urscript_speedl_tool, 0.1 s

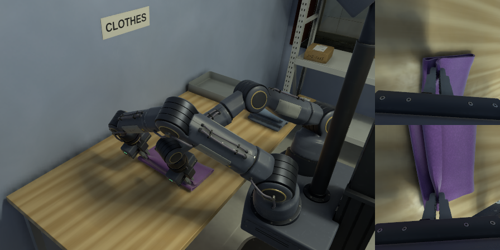R 33 809 881, 30 88 37, 55 -48 69, 6. L -138 808 1018, 30 88 37, 55 -47 69, 6. Base. Camera 842, 2 55 84, 100 -3 0

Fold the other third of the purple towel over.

speedl(in_tool([0.002, 0.005, -0.001, 0.00, 0.00, 0.00]), a=5) # right
rq_move(255) # right
speedl(in_tool([0.000, 0.000, 0.000, 0.00, 0.00, 0.00]), a=5) # left
rq_move(207) # left
set_base([0.000, 0.000, 0.00])
